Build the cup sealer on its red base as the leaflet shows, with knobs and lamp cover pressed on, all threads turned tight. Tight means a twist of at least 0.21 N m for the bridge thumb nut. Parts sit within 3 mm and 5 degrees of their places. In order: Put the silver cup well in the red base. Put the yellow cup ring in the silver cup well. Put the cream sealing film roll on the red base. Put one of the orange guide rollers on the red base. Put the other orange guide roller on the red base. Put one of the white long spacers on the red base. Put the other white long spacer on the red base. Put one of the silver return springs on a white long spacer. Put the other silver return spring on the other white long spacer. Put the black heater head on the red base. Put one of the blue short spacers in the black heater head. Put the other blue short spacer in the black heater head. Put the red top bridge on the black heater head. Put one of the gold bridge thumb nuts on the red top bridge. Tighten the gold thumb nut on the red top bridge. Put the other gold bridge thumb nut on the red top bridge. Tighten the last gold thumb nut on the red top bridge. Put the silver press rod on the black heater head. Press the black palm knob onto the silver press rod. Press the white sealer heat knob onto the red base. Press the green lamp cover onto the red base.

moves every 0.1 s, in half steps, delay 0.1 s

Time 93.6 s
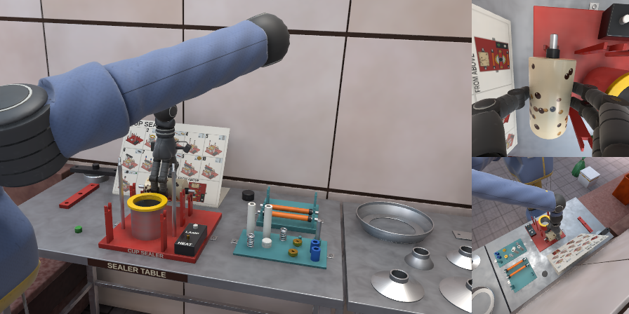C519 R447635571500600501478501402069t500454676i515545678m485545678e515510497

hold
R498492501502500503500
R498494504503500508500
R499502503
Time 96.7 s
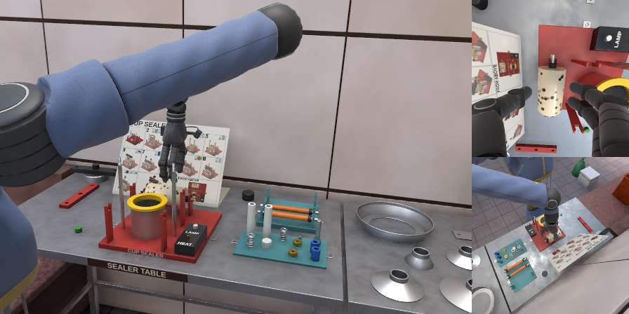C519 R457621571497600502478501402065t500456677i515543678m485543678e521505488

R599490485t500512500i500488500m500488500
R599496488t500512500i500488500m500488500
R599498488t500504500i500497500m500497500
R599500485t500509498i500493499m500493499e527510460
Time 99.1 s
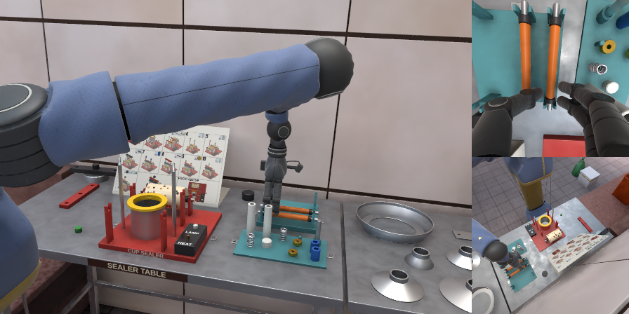C519 R537646561500600500478500402026t500475676i515524678m485524678e543520459

R498518497
hold
hold
R497496499
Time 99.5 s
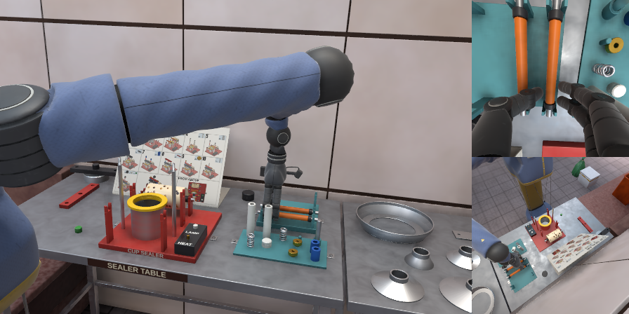C519 R537650561500600501478501402026t500475676i515524678m485524678e544524459

hold
Rt500504500i500496500m500496500
Rt500505500i500495500m500495500
Rm500495500
Rt500505500i500495500m500495500
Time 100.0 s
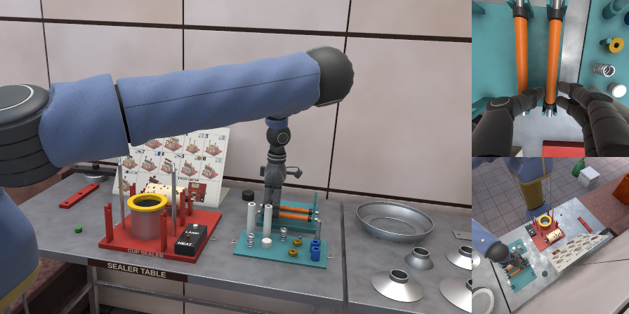C519 R537650561500600501478501402019t500479676i515520678m485520678e544524459

Rt500505500i500495500m500495500
Rt500499500i500495500m500500499
Rt500504498i500496498m500496498
Rt500514494i500490496m500489496
Rt500523490i500485493m500482494
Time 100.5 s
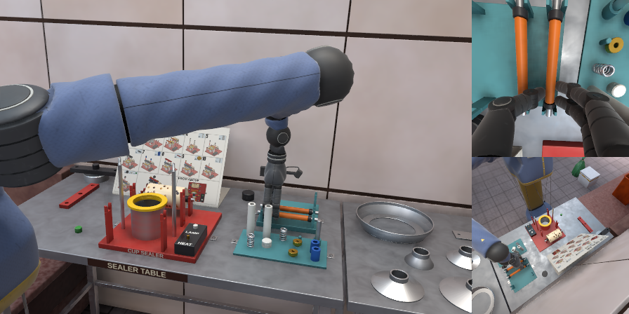C519 R537650561500600501478501402016t500480677i515517679m485519678e544524459

Rt500524489i500483493m500482493
R497494499i500482492m500481492
R497480499
R494462499499502498500
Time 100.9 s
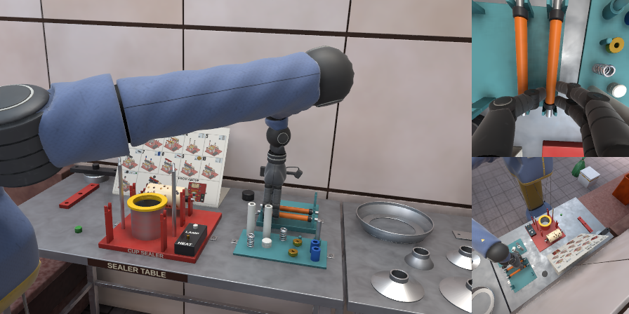C519 R537650561500600501478501402012t500483676i515517678m485517678e544524459

R477438498497502499500
R458422498496500500500
R432428498491500501500
R412444499485500502500e471470551
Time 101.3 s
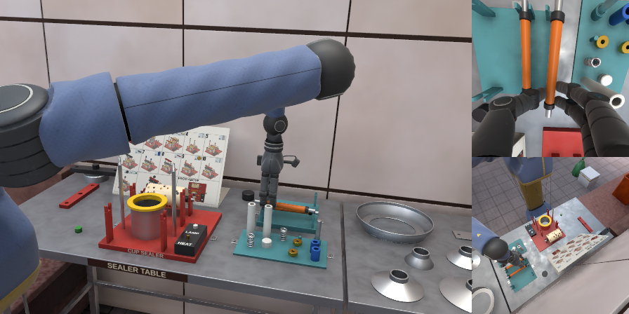C519 R532639561499600499478499403012t500483676i515517678m485517677e543520458

R402460498482500504500e462468567
R399466497480500506500e451456573
R399470497481500503500e447454573
R398472496481500503500e441452575
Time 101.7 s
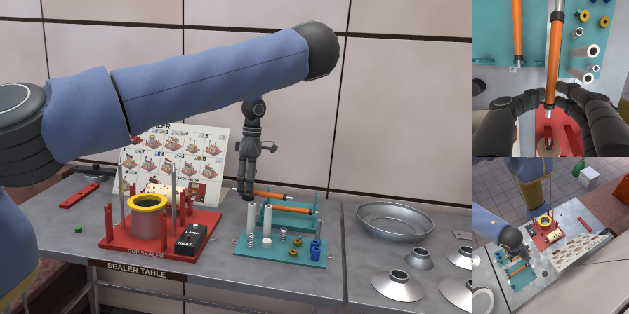C519 R512630560497599488478487403012t500483676i515517678m485517677e536511469

R398474496482500504500e439456572
R399476497482500505500e433454573
R397478498482500505500e433464570
R395478498482502504500e430470570
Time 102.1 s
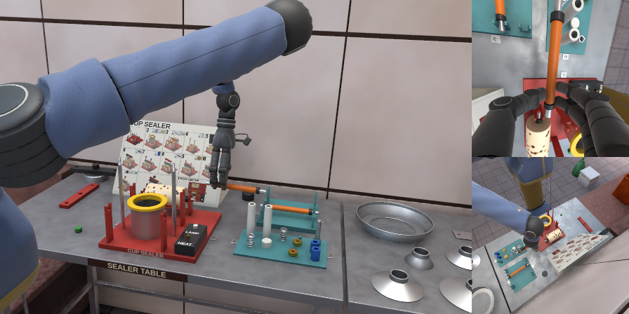C519 R490625559494596474479474406012t500483676i515517678m485517677e523500483

R396478497482502505500e427470567
R399476497482500505500e430482565
R398480496482500504500i500481492m500483494e426484566
R396482497482500505500e419480563
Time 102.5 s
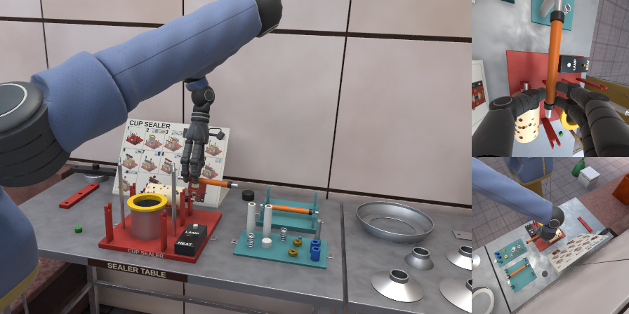C519 R468620558492592462479461410012t500483676i515517678m485517677e508493496

R396484497482500504500e422494563
R396492497482500504500e421498559
R399504497484500505500e422498556
R406512497488500503500e435514550
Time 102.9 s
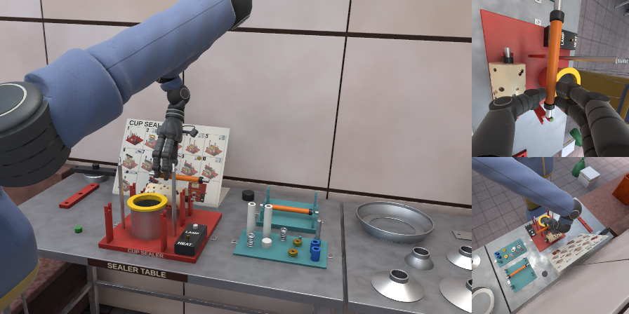C519 R445618557489585449481448417012t500483676i515517678m485517678e491490509

R436522496492502503500e464528537
R469526496
R490514499
hold
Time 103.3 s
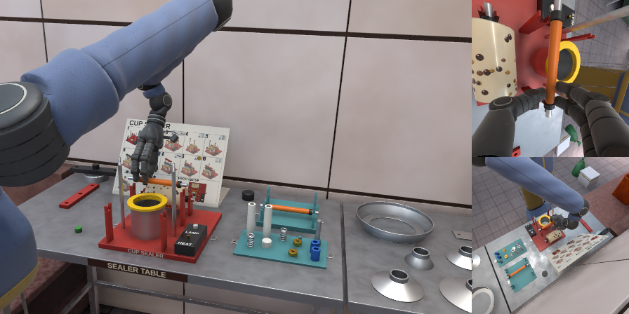C519 R431623557487582444482442420012t500483676i515517678m485517678e483493516

hold
hold
R497500499500496500500
R498502501500494500500
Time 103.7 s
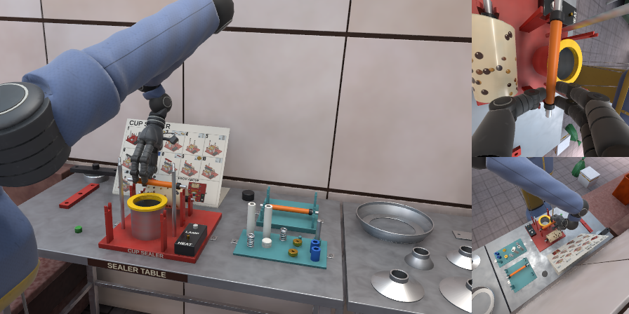C519 R430623557487582444482442420012t500483676i515517678m485517678e483494516

R497506499
R499512498
R499520498
R497522499
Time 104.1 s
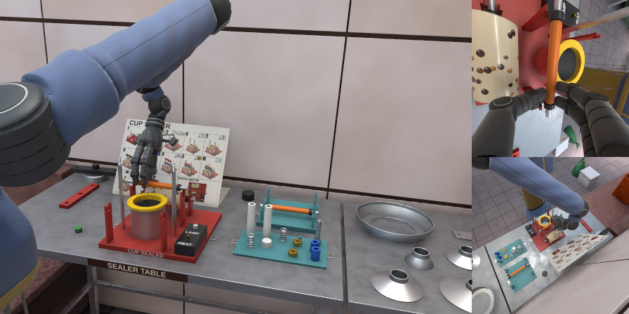C519 R431625557488582444484442420012t500483676i515517678m485517678e481495518

R496520498
R498516497
hold
hold
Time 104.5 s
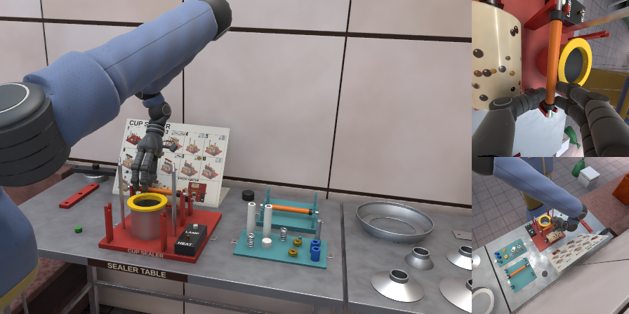C519 R430631557488582443484442420012t500483676i515517678m485517678e482498519

R497498499
hold
Rt500517493i500485494m500486495
R499498498t500506498i500495498m500495498
Rt500499500i500501500m500501500
Rt500498500i500502500m500502500
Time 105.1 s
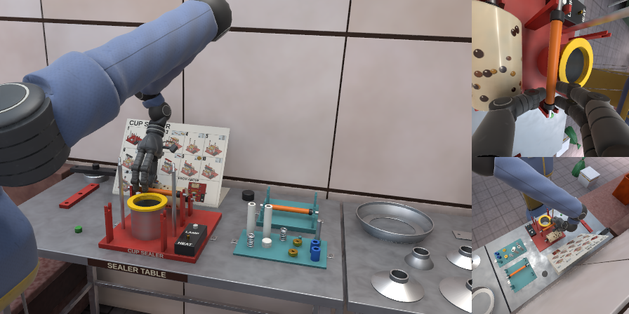C519 R431631557488582444484442420013t500482676i515518678m485518678e482498519

R499496498t500497500i500503500m500503500
R499486506t500496500i500504500m500504500
R503472517t500495500i500505500m500504500
R522454531i500503500
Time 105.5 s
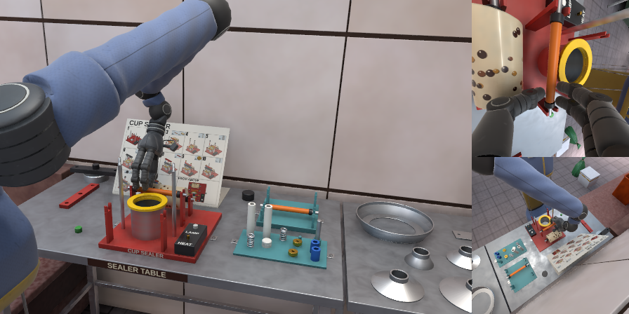C519 R431629558488582444484442420021t500478676i515521678m485522678e481498519

R543446539503500498500
R570458532508500497500
R591480516510500496500
R600496508512500497500e535488473
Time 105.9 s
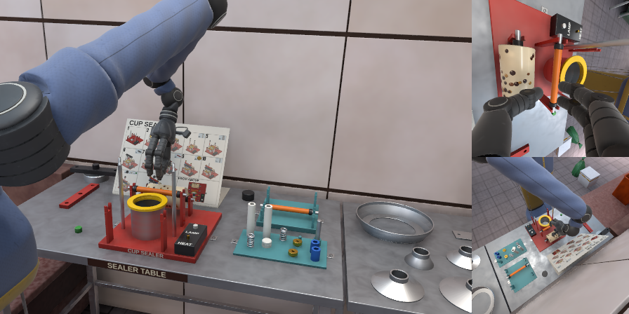C519 R443620566489584447483446418026t500475676i515523678m485524678e479491517

R599504504514500496500e544490468
R598506502516500495500
R597506500516500495500
R598510498516500495500e563518461
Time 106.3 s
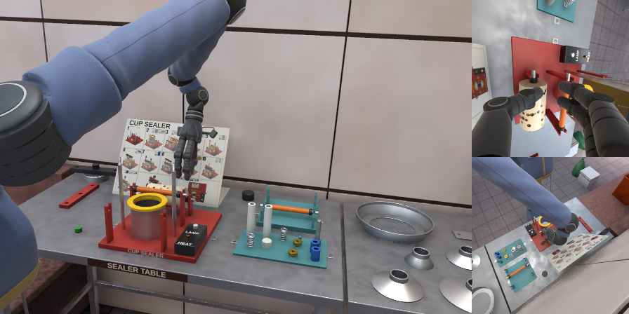C519 R466622568490589456482455413026t500475676i515523678m485524678e490488509

R598512498516500495500e571530458
R598512498516500495500
R598512498516500495500e561528457
R598512498514500496500e564538455
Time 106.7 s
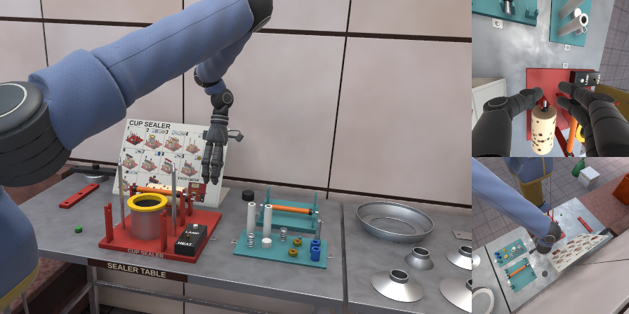C519 R489625568493594466480466408026t500475676i515523678m485524678e505491499

R598512498514500496500e555530456
R596512499516500495500e554532454
R596510499516500495500e556540453
R598510498516500495500e551538454
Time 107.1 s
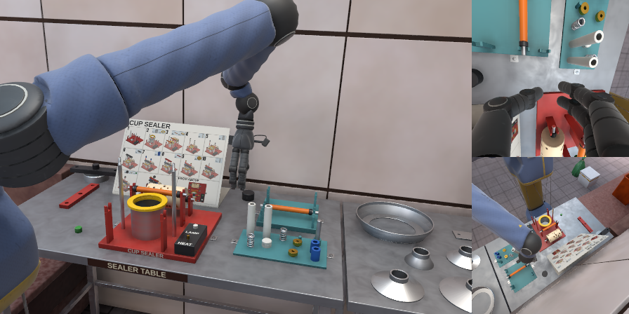C519 R511629568495597477480477405026t500475676i515523678m485524678e518498488

R598512498516500495500e549544455
R598512498516500495500e547544454
R598514498516500495500e543546456
R597514500517500497500e540548458
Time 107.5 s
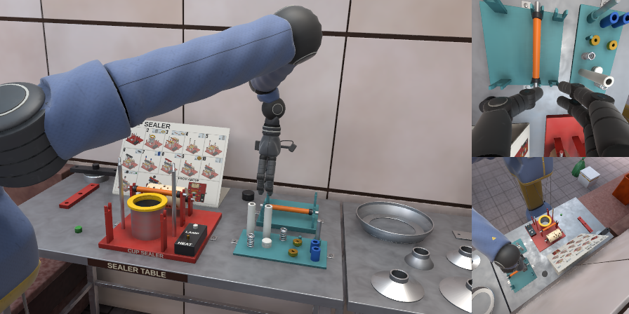C519 R534632569497599488479488403026t500475676i515523678m485524678e530506477

R596516499514500496500e537556460
R596518499514500496500e531558471
R591522497511500495500
R564520500
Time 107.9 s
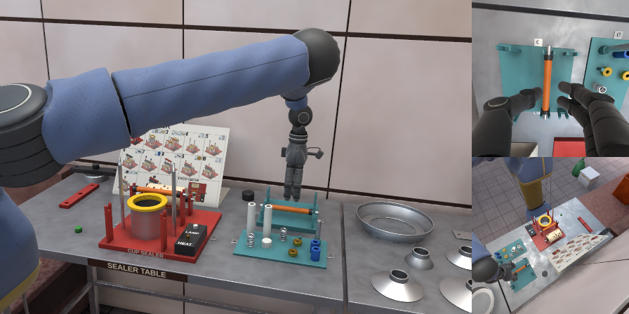C519 R556637569499600498479498402026t500475676i515523678m485524678e538516468

R535516499
R512506500502500499500
hold
hold
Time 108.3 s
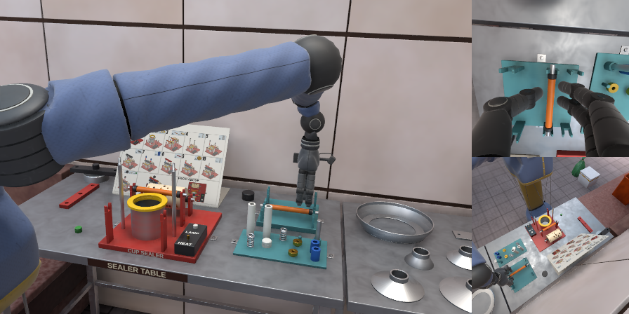C519 R564640569500600500478500402026t500475676i515523678m485524678e539520467

R497496499
R497500499
R496512498e502526506
R497524495501502497500e506536501
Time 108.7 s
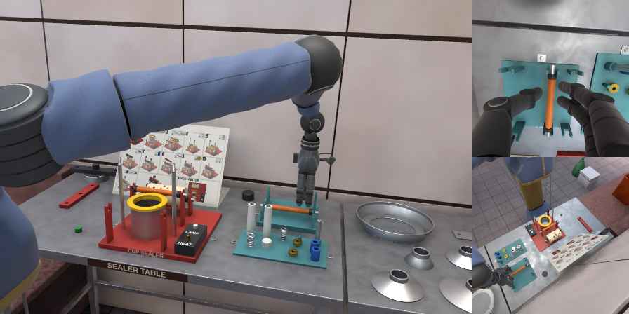C519 R564641569500600500478500402026t500475676i515523678m485524678e539520467

R500532496e503536505
R498532497
R497524499
R496516498
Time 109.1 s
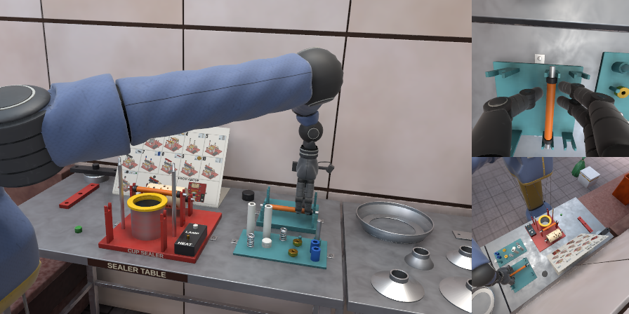C519 R564648569501600500478500403026t500475676i515523678m485524678e540526466

R498506497
hold
hold
hold
hold
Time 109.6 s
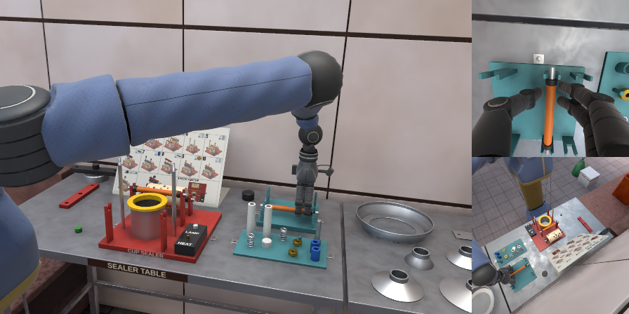C519 R564650569501600500478501403026t500475676i515523678m485524678e540527467

hold
R497494499
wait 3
Rt500504500i500495500m500495500
hold
Rt500504500i500495500m500495500
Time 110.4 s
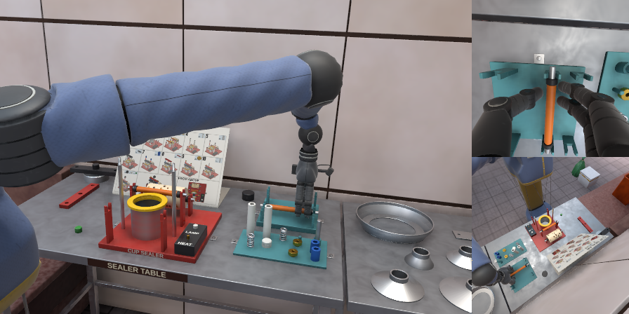C519 R564650569501600500478501403023t500477676i515522678m485522678e540527467

Rt500504500i500494500m500495500
Rt500504501i500499500m500494500
Rt500504500m500499499
Rt500503498i500495498m500496498
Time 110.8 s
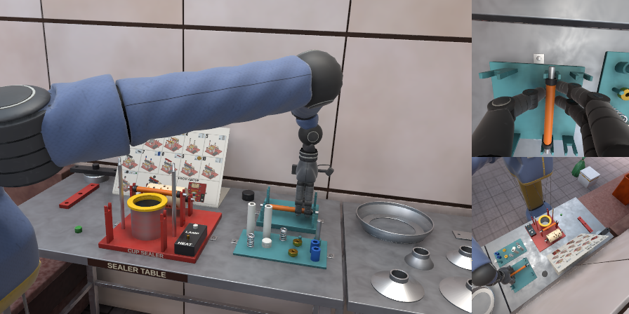C519 R564650569501600500478501403015t500480677i515519679m485518679e540527467

Rt500512494i500487495m500489495
Rt500520490i500481492m500482493
Rt500522490i500480492m500481492
R497486499
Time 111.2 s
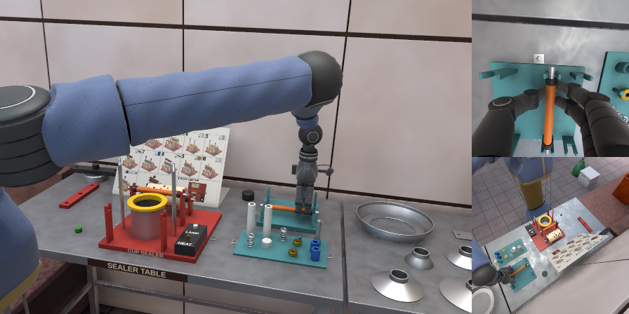C519 R564650569501600500478501403012t500482675i515517678m485517678e540527467

R497470499
R496444498
R492412495
R483392492t500518492i500483494m500483494
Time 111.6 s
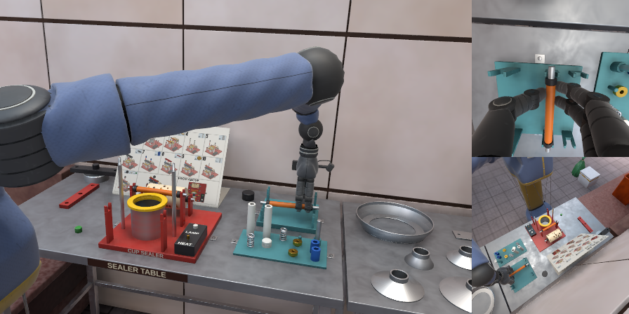C519 R564644569501600501478501403012t500483675i515517678m485517678e541524465

R471390488t500520491i500482493m500481493e498454485
R461398482m500481492e498456482
R447406476e501464476
R433418469e504470472
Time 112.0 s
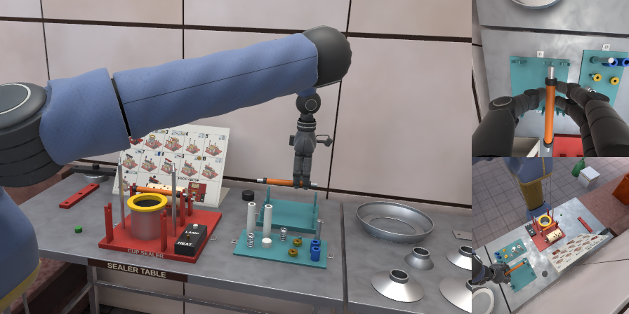C519 R559622566501600501478502403012t500483675i515517678m485517678e542514459

R423428464e506476468
R416440461e501466471
R411450457e498462471
R406458455e496460472
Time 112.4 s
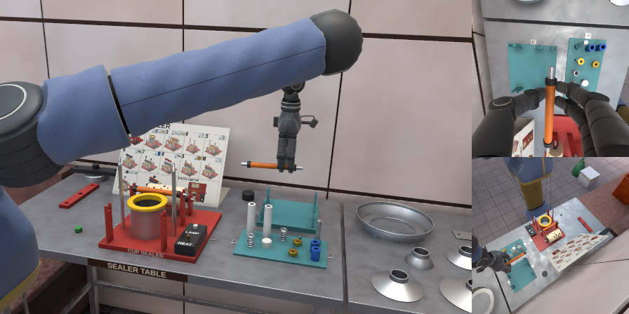C519 R543607559502600502478502403011t500483675i515516678m485517678e543506449

R403466455e496462474
R400472454e498474478
R402474453e502490480
R402474453e501490483
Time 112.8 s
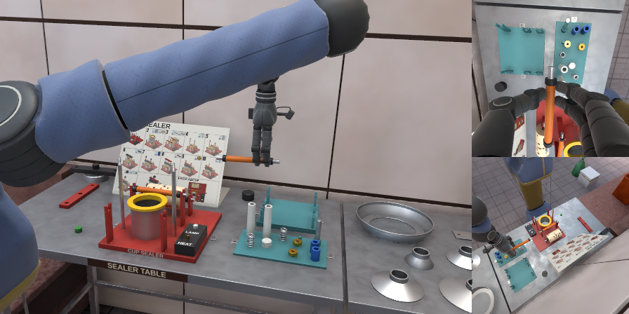C519 R523599549502600501478502403011t500483675i515516678m485517678e543498442

R402474453e491468486
R400474454e490464488
R400472454e491476494
R402474453e495486496
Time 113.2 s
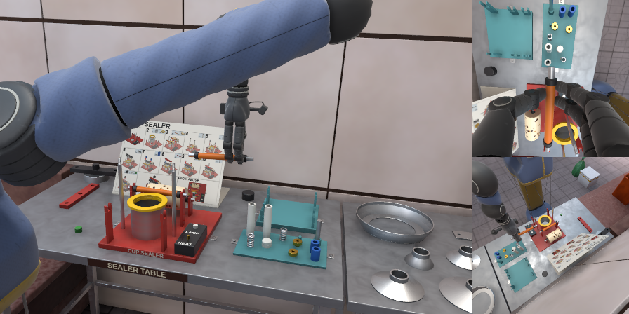C519 R502594538502600502478502403011t500483675i515516678m485517678e541491439

R402474453e494486499
R400478454e492484503
R399480452e490482506
R399488452e490484514
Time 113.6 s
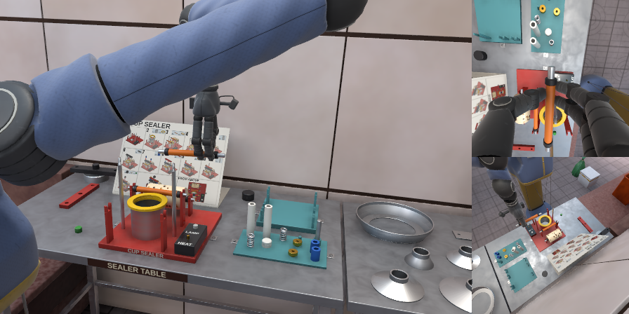C519 R481589528502600501478502403011t500483675i515516678m485517678e539486439

R399500452e489488521
R404522456e489496528
R412544458e490506537
R425566464e494518546
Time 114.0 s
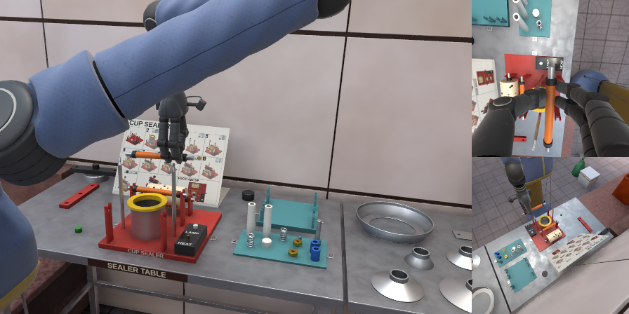C519 R458591517502600501478502403011t500483675i515516678m485517678e534482447

R442582472e499532550
R459596481e503546550
R475602487e506556548
R486588492e513562536
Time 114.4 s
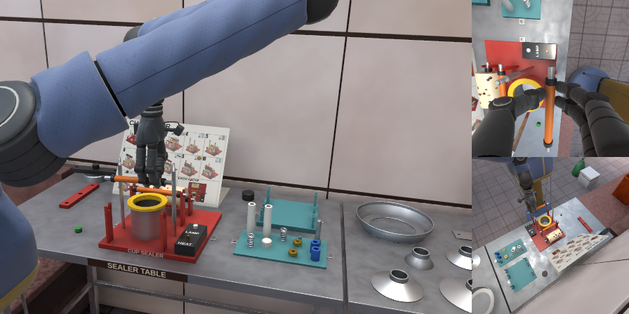C519 R448608512502600501478501403011t500483675i515516678m485517678e532486457

R492560495e517560520
R495532496
hold
R496498498
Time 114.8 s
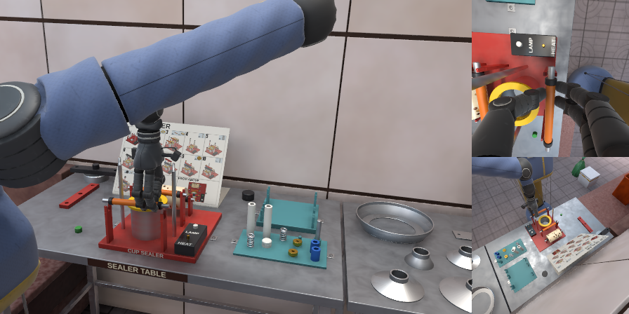C519 R446623511501600500478500403011t500483675i515516678m485517678e533496464

hold
hold
hold
R499498498
hold
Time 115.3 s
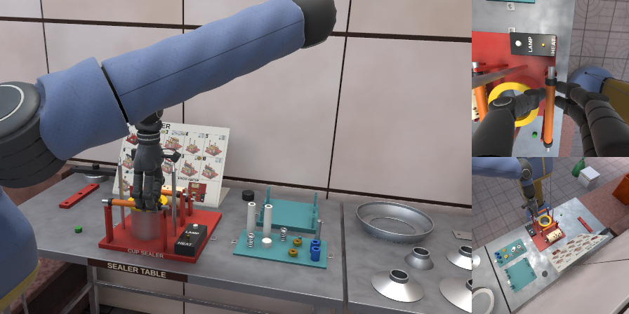C519 R446623511501600500478501403011t500483675i515516678m485517678e533496464

R497498499
hold
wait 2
R496498500500500504500
R495500503503502508500
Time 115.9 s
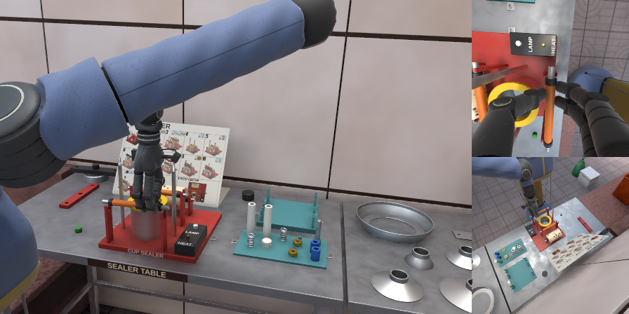C519 R446623512500600500478500403011t500483675i515516678m485517678e534497463

R497506502
R497512499
R496518498
R497520499
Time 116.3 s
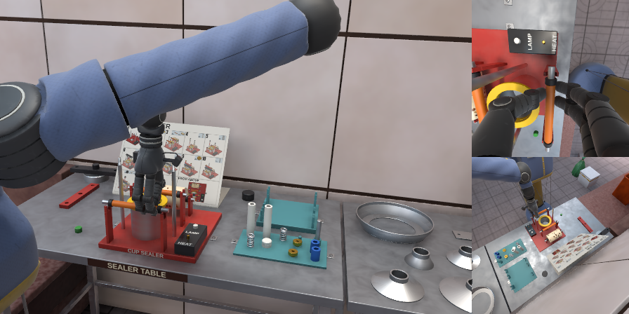C519 R446626512497600501477501403011t500483675i515516678m485517678e535499463

R497518499501500502500
R498516497
R498508497
hold
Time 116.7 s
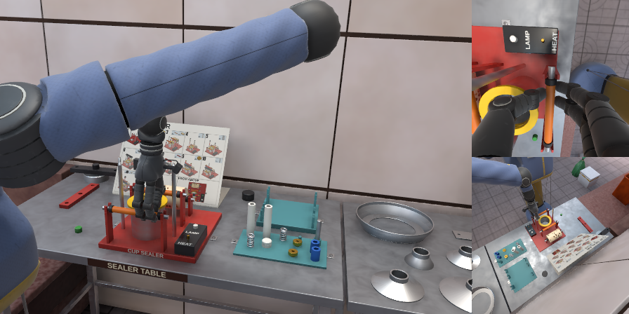C519 R446630512497600501477501403011t500483675i515516678m485517678e536503464

R497498499
hold
Rt500516493i500487495m500485494
Rt500505498i500495498m500495498
Rt500499500i500501500m500501500
Rt500498500i500502500m500502500
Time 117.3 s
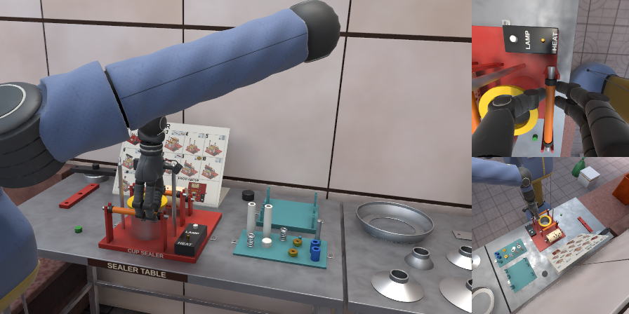C519 R446630512497600502477501403013t500482676i515517678m485517678e536503464

Rt500497500i500503500m500503500
R497484499t500496500i500504500m500504500
R499464498e500478481
R499434498i500504500m500503500
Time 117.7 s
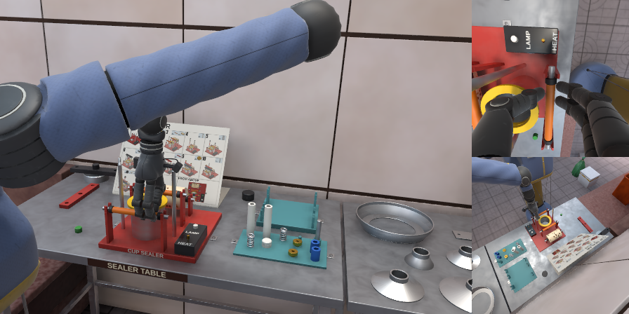C519 R446628512497600502477501403020t500478676i515520678m485521678e536503463

R501410497501502502500
R507402500502502506500t500499501
R517402504502504511500e528486414
R531408511501504513500e531498407
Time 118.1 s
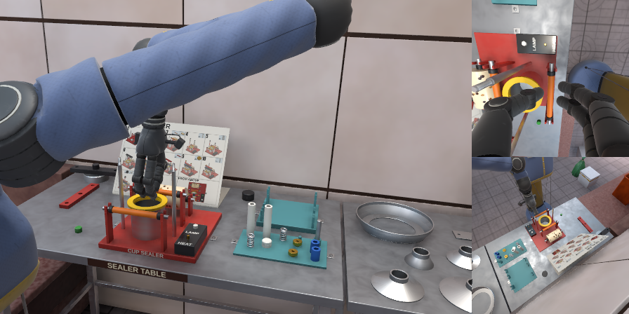C519 R448609512494600503476501403025t500476676i515523678m485523678e538495453

R544416517502504515500t500499500e535516405
R562436523502506515500e535534409
R577456529504506514500e533546418
R587484533504504514500e531552429
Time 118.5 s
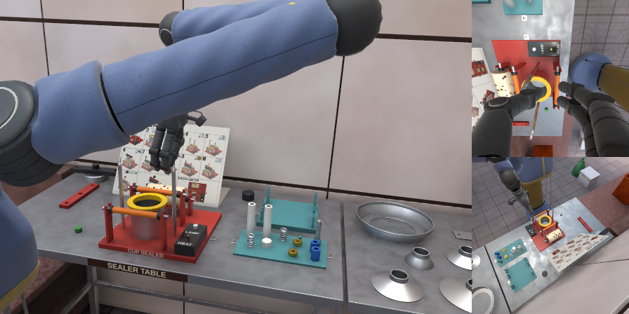C519 R462592518481598506471500404026t500475677i515524678m485523678e547500429

R590504534505504511500e528556442
R587520533505506511500e524560452
R584528532506506513500e518558458
R584534532506504513500e516550462
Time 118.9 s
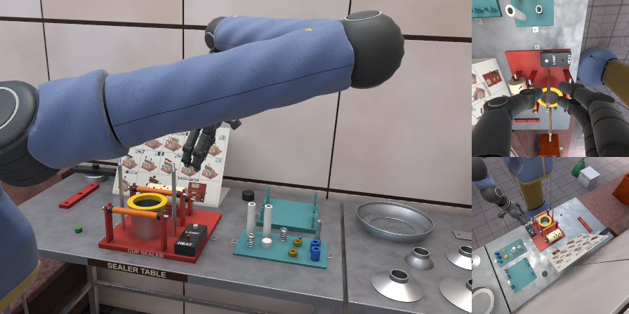C519 R479595525472595509468500405026t500475677i515524678m485523678e551508420

R583538531506504513500
R581540532507506512500
R581542532506506510500
R579544528505506511500
